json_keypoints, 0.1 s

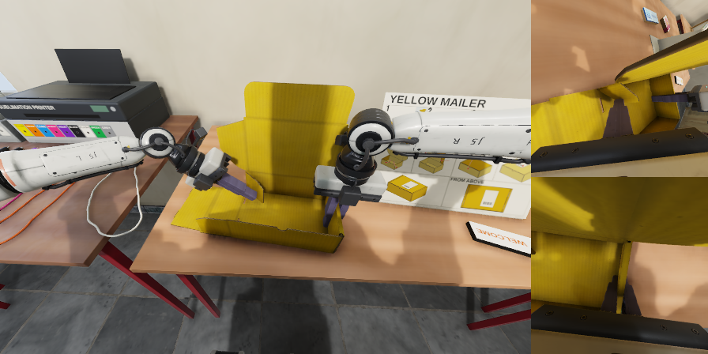R 425 -156 15, 1 0 -100, -13 -99 0, 9. L 491 57 37, 9 -72 -68, -17 -69 71, 0. Base. Camera 153 3 414, 74 3 -67, 4 -100 0
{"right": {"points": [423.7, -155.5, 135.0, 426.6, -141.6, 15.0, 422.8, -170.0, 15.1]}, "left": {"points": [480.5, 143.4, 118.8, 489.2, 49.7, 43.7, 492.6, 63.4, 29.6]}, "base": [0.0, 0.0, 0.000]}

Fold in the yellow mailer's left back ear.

{"right": {"points": [424.1, -155.6, 132.0, 425.8, -143.7, 12.0, 422.6, -167.8, 12.1]}, "left": {"points": [494.4, 125.5, 119.4, 503.6, 31.8, 44.4, 507.1, 45.7, 30.1]}}
